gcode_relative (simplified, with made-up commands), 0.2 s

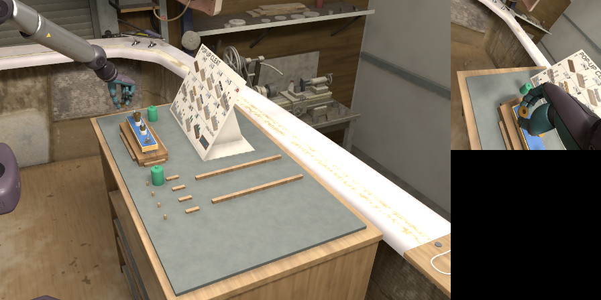R 519 277 140, -1 0 -100, 80 60 -1, 19, tips 15 30 124, 24 64 125, 6 63 125, -10 43 56, -22 42 51. Base. Camera 266 -1140 792, 36 77 -52, 91 -42 0

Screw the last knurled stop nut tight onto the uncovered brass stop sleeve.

G91 G1 X9.3 Y-27.6 Z6.1 A-0.1 B-0.1 C10.9 S4.0
